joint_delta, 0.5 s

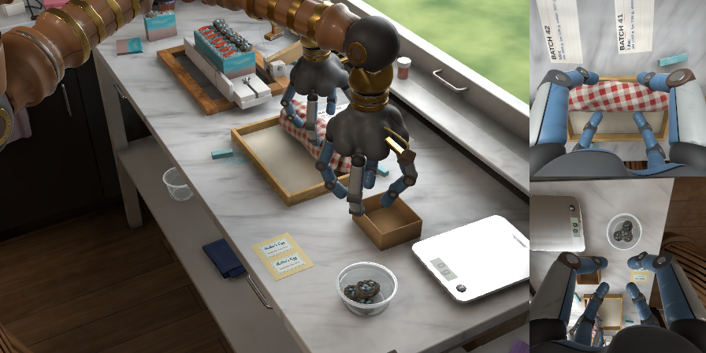R joints -40 97 93 106 84 85 -22, 661 -350 205, 0 0 -100, -71 70 0, 57, tips 0 -38 179, 38 0 179, 0 38 179, -38 0 179. L joints 21 88 -102 77 -94 74 13, 804 45 78, 10 0 -99, 71 -70 7, 99, tips 0 59 179, 59 0 179, 0 -59 179, -60 0 179. Torso joints 395. Base. Camera 134 -1141 965, 32 73 -61, 90 -43 -4

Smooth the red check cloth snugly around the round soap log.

R500500500500500500500501t500499499i501500500m500500500r500500500 L508519511520515517507500t500501500i500500500m500500500r502500500 B500500500
